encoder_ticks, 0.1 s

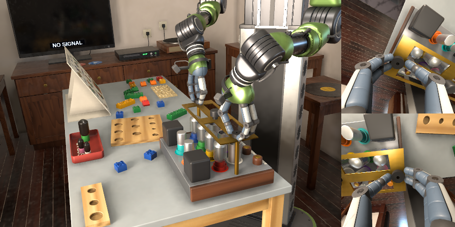R joints -11 -38 124 27 -56 134, 263 -147 179, -1 -1 -100, -68 -73 1, 26, tips 0 -22 145, 12 21 146, -12 20 146. L joints -13 4 90 40 -98 87, 457 66 180, 0 0 -100, -35 -94 0, 26, tips 0 23 144, 12 -18 147, -12 -20 147. Torso joints 824. Base. Camera 1225 349 570, -78 -50 -38, -52 85 -6
1928,1617,3454,2355,1415,3573,26,0,-22,145,12,21,146,-12,20,146,1906,2097,3072,2503,927,3034,26,0,23,144,12,-18,147,-12,-20,147,824,0,0,2048

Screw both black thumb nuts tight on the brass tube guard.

2020,1678,3426,2496,1119,3161,26,0,-22,144,12,22,146,-12,21,146,1893,2028,3150,2454,1172,3357,25,0,22,144,12,-19,146,-12,-22,146,824,0,0,2048
